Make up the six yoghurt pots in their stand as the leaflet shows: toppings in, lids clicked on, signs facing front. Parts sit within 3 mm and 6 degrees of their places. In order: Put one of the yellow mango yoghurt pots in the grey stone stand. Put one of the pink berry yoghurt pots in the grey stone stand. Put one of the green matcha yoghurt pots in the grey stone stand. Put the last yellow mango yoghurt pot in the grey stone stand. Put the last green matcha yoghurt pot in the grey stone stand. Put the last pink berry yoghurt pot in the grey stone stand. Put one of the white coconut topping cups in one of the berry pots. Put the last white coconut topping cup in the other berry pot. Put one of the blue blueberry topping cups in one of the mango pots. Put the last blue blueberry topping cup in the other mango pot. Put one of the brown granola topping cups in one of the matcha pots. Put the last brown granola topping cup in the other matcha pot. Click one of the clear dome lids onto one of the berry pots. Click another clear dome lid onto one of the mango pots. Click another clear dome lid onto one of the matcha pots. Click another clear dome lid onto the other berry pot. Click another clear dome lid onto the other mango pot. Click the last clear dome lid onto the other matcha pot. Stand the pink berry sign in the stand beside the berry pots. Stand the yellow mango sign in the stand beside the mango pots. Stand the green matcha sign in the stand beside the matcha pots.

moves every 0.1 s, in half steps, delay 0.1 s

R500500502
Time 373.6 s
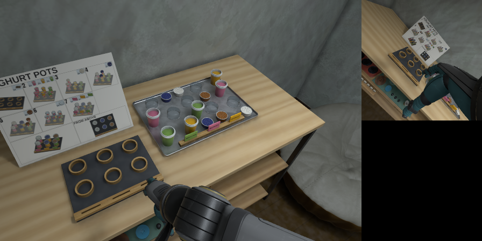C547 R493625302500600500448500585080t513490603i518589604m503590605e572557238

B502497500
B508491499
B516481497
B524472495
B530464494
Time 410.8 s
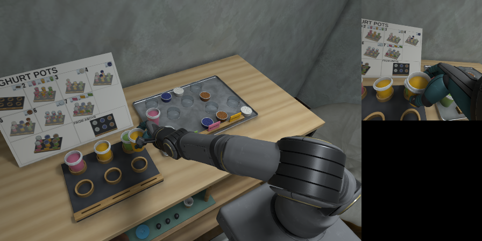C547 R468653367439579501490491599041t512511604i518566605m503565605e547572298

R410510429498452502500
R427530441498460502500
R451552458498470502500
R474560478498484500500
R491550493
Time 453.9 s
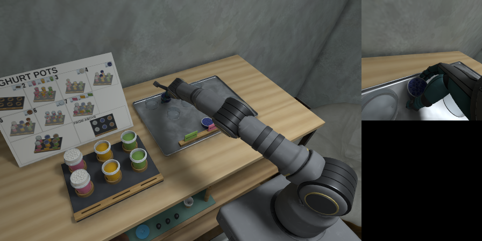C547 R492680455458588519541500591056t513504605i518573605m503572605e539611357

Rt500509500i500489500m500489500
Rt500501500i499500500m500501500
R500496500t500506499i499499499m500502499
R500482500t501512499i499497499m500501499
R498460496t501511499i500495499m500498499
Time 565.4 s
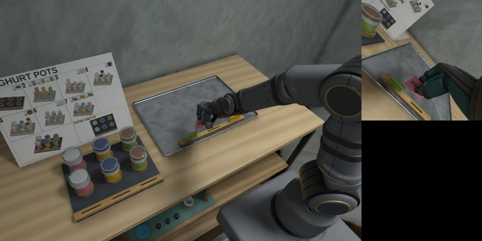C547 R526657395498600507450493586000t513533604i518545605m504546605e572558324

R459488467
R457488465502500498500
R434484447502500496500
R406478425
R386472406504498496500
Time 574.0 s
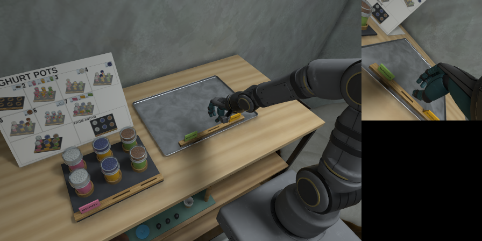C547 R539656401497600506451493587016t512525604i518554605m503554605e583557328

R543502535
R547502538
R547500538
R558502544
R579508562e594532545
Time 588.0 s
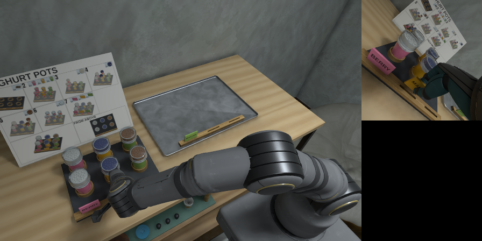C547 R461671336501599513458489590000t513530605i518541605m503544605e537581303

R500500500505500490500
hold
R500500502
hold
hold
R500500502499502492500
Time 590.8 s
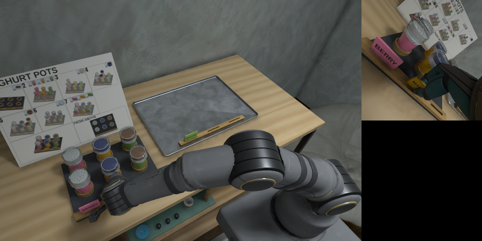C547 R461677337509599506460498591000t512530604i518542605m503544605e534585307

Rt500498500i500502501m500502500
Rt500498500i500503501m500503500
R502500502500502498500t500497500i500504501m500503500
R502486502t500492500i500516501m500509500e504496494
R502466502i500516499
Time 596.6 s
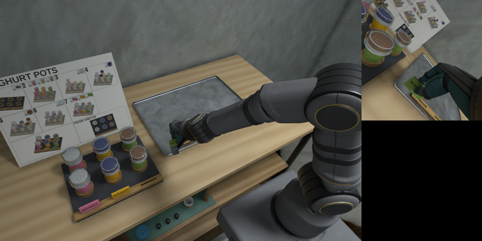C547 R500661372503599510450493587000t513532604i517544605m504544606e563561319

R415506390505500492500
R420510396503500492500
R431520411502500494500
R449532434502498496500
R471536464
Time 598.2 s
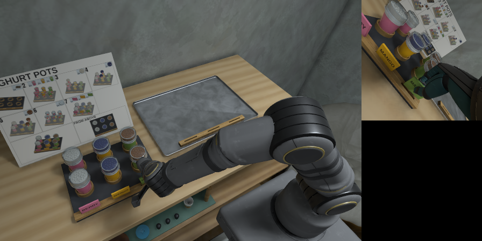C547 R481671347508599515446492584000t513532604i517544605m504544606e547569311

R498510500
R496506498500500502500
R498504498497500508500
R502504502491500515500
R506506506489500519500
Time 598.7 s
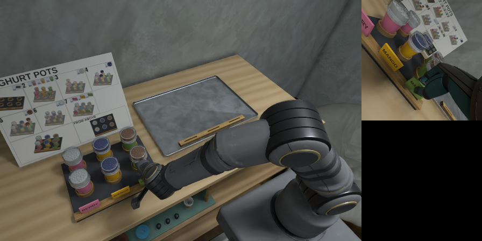C547 R480673347505599514447491584000t513532604i517544605m504544606e546570310

R508508505489500519500
R508510505493500513500
R506510506
R504508504498500502500
hold
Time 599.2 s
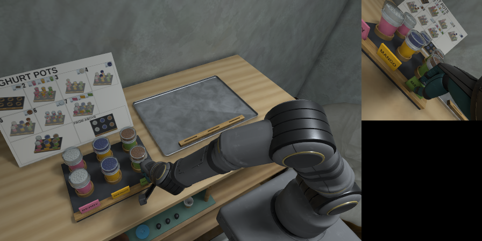C547 R481675348495600508448491585000t513532604i517544605m504544606e547570309

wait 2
Rt501505499i500497499m500498500
Rt500499500i500499500m500499500
Ri500501500m500501500
R500500502500502500500t500499500i500502500m500502500
R500500502t500498500i500503500m500503500
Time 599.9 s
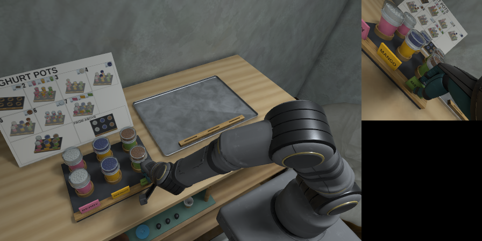C547 R481675348494600508448491585002t513530604i518545606m504545606e547570309

R502496502t500497500i500503500m500503500
R502486502t500493500i500508500m500509500
R502472502t500495500m500508499
R500456502t500497500
R500444502500498500500
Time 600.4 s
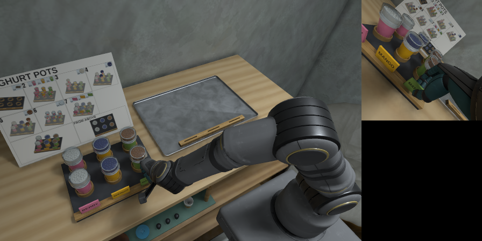C547 R481671348494600508449491585017t513524604i518553606m504554605e550567311

R502446502
R502460502
R502478502
hold
hold
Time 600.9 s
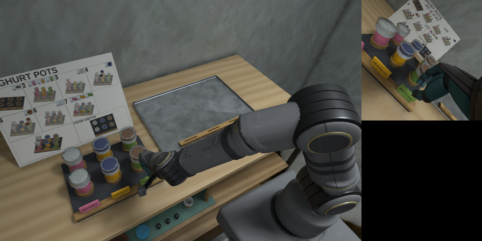C547 R481663348494600508448490585018t513524604i518554606m504555605e555564313

hold
R505486492t499497500i500503499m500503500
R513472481t499492500i500509499m500508500
R521450464t500486500i500514500m500513500
R529436454t500483500i500517500m500516500
R532428447t500482500i500518500m500518500
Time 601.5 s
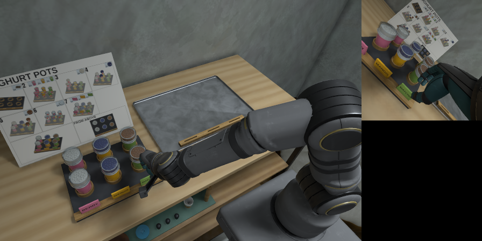C547 R484656343494600508448490585037t513515604i518565605m504564605e563560313

R530428448t500481500i500518500m500518500
R525442458t500483499i500516499m500517500
R518458471
R511478485
R504490494
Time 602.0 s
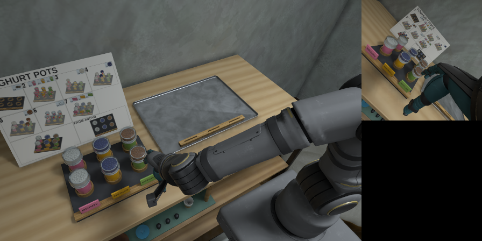C547 R489643333494600508448490585080t513491604i518589604m503589605e575556313

hold
hold
hold
hold
hold
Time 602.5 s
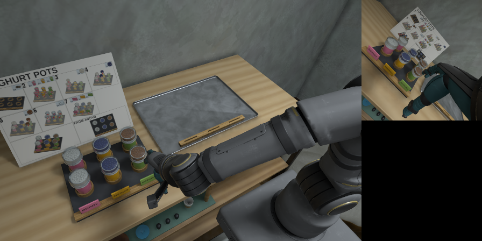C547 R489642332494600508448491585080t513490603i518589604m503589605e575556313

hold
hold
hold
hold
hold
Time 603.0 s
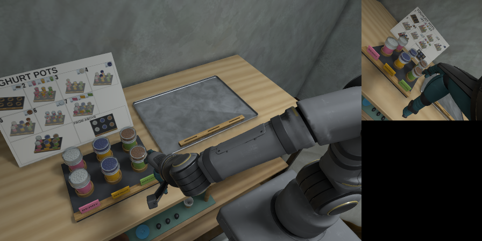C547 R489642332494600508448491585080t513490603i518589604m503589605e575556313

done
